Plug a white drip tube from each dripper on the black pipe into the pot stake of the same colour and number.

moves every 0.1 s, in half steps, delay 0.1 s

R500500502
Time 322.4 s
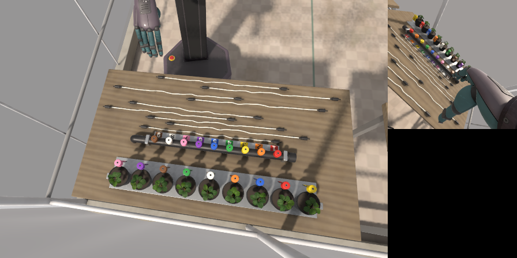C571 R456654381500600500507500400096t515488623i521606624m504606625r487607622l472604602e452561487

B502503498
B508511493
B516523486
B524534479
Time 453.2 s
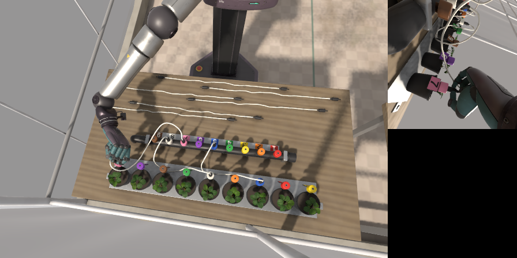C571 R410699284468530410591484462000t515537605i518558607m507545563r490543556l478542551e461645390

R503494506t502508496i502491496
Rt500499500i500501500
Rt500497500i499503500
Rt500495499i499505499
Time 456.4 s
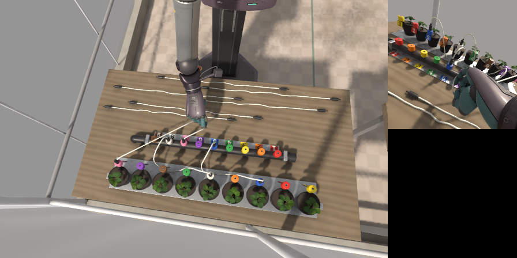C571 R496713331534594491485496401000t508546598i516575609m506547572r490541566l479539560e488581383

Rt510497504i504478491m500500498l501500497
Rm500500498r500500497
Rt509499503i502489496m500500497r500500497l501501497
Rt506500502m500500497
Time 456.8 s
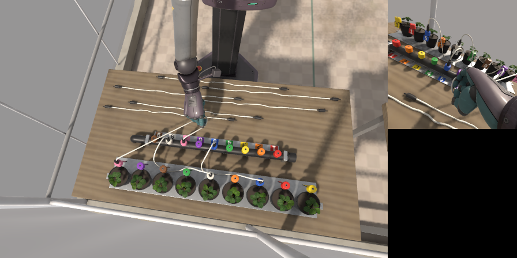C571 R494711331529595490487493401000t516544600i518562604m506548571r490541563l479539557e488579384

R511506506i502489497m500500497r500500497
R511506506t501503499i502488497m500500497r500500497l500500498
R509504505t500504499i502487496l500500498
Rm500499498r500501497l500500498
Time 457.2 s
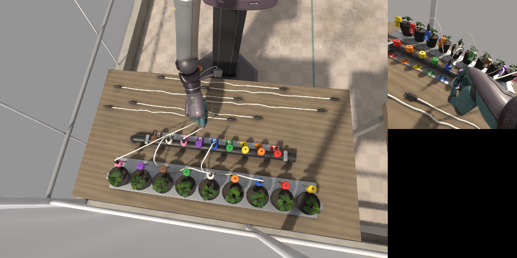C571 R494711331529595489487493401000t519546601i518561606m506548567r490541559l479540553e487580384

R507502503t500504498i502487495l500501498
R507502503t500505498m500499498
R504502501i503486494r499501499
Rm501499498l500501500
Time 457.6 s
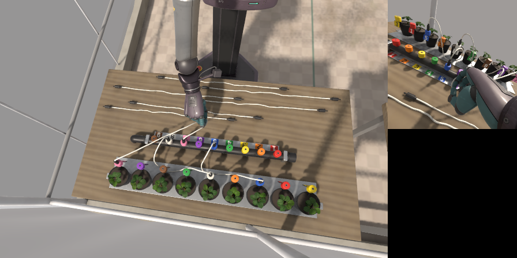C571 R493711330529595490487493401000t519546602i518560607m506546565r490541557l479541551e487580384

R502502502t500506497i502486493r499501499
Rt500503499i498488494r500501499
R515504506498494502500t500500501i497492497
Rt500498502i497494498m500500499
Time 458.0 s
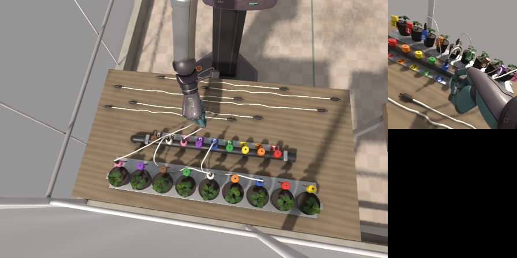C571 R492711330529595489487493401000t517548602i520557607m507546563r490543556l478542551e486580384

Rt501497502i500495498
R505502503t501497502i500496498m500499500
R496498503t501497503i501497499m500499502r500500502l500500501
R486494502t500497503m500499504r500499503l501499502
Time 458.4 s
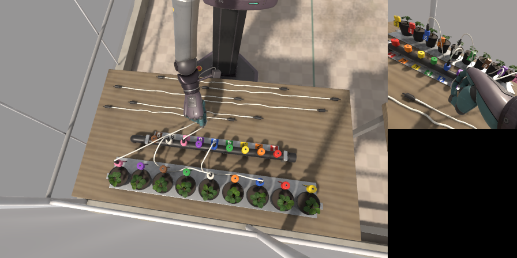C571 R493711330529595489488493401000t518546603i518558608m507545563r490543556l478542551e486580384

R476490502t500497503m499499504r500499504l501499503
R469488499i500497499m499499504r500499503l501499503
R467484499t500497502m500499503r500499503l500499503
R469480497m500500503
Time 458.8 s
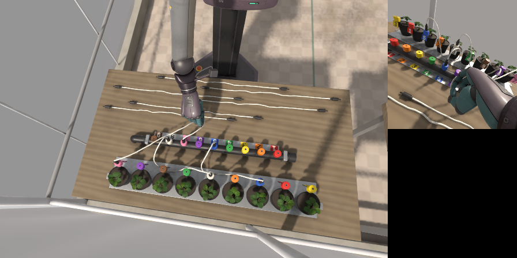C571 R489710330529595490488493401000t518544605i518557608m506543568r490541560l479540555e484579386

R473474498m500500503r500500502l500499502
R476468500r500500502
R482464501t500494501i500502500m500500505r500499504l501499503
R484462502t500487502i499509499m500500502l500500502
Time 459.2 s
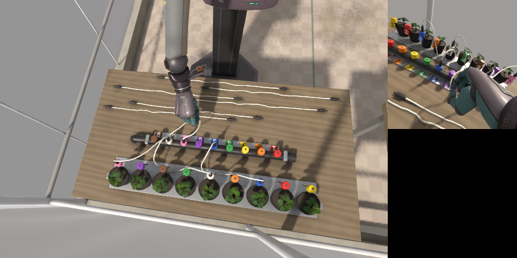C571 R484705329529595489489492401000t518542606i519556608m506543571r490541563l478539557e482576390

R488462502i499508500m500500502r500500502l500500502
R488462502i499506500m500500501r500500501
R488462502t500498499e509476517
R488466502
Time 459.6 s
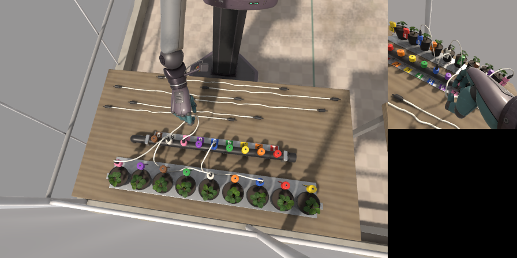C571 R482699329529595489489492401009t518530607i518564608m506543574r490540566l478539559e483571394

R492476503
hold
hold
hold
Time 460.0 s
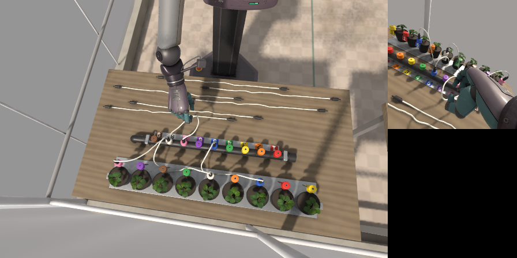C571 R481695329529595489489492401009t518530606i518565608m506543574r490540566l478539559e484569395

R518496499
R538492498
R565490502500500498500
R583494513502500498500
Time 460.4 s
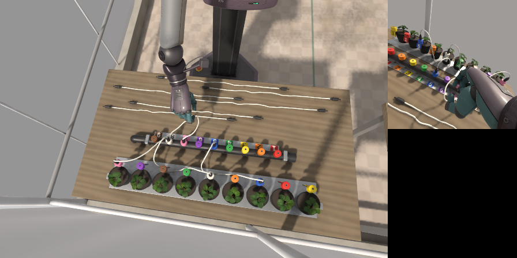C571 R486694329529595489489492401009t518530606i518565608m506543574r490540566l478539559e486568395

R591512526505500493500
R591538536507500493500
R574572533507498491500
R553596526507498491500
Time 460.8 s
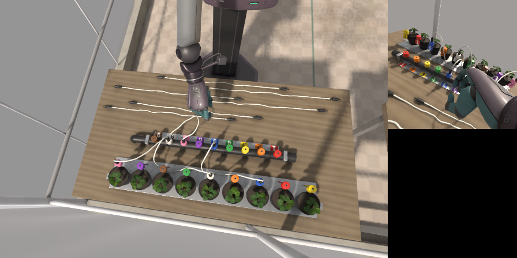C571 R501700334533594492489496401009t518530606i518565608m506543574r490540566l478539559e491569390

R535600517505500491500
R530590509505500493500
R527566504
R525546502502500498500
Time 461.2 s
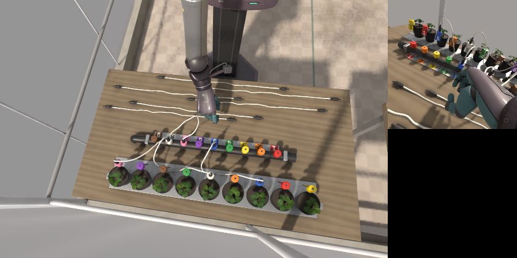C571 R507716336537593496489500401009t518530606i518565608m506543574r490540566l478539559e490582381

R516524501
hold
hold
hold
